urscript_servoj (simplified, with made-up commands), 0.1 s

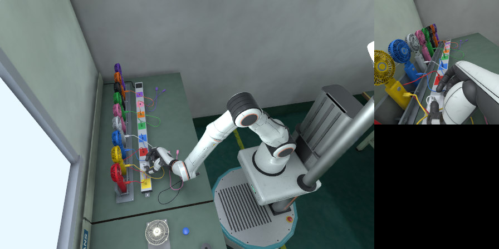R joints 1 34 121 84 -56 52, 689 -176 61, 77 -13 -62, -17 -99 0, 15, tips 24 40 156, 25 90 157, 9 62 104, -14 58 93, -31 55 85. Torso joints 479. Base. Camera 615 476 1137, -15 -62 -77, -97 25 -1
servoj([0.0194, 0.5861, 2.1126, 1.4622, -0.9696, 0.9014])
rq_move(227)
set_thumb([0.024, 0.040, 0.156])
set_index([0.025, 0.090, 0.157])
set_middle([0.009, 0.062, 0.104])
set_ring([-0.014, 0.058, 0.093])
set_little([-0.031, 0.055, 0.085])
set_torso([0.479])
set_base([0.000, 0.000, 0.0000])

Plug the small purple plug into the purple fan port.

servoj([0.0118, 0.5178, 2.1846, 1.4687, -0.9749, 0.9062])
rq_move(236)
set_thumb([0.024, 0.043, 0.155])
set_index([0.024, 0.088, 0.156])
set_middle([0.009, 0.062, 0.105])
set_little([-0.030, 0.055, 0.085])
set_base([0.000, 0.000, -0.0001])
